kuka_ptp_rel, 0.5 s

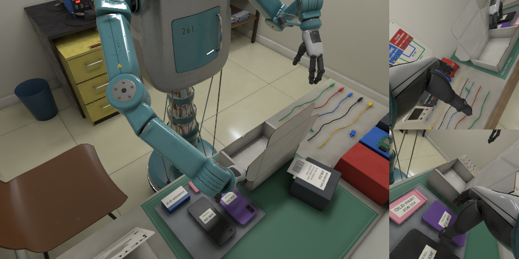R joints 62 25 -67 44 103 -70 -89, 532 -190 58, 0 0 -100, -5 100 0, 82, tips 15 -1 125, 21 95 126, 4 95 125. L joints 17 44 -7 133 48 -90 15, 406 258 232, 0 0 -100, -93 38 0, 96, tips 15 12 123, 21 -106 124, 4 -106 125. Torso joints 385. Base. Camera 783 -514 749, -55 41 -73, 61 80 0

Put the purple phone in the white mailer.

R: PTP_REL {A1 -1.34, A2 -5.20, A3 1.24, A4 -11.29, A5 0.20, A6 0.18, A7 -8.23}
R: GRIP(82.3)
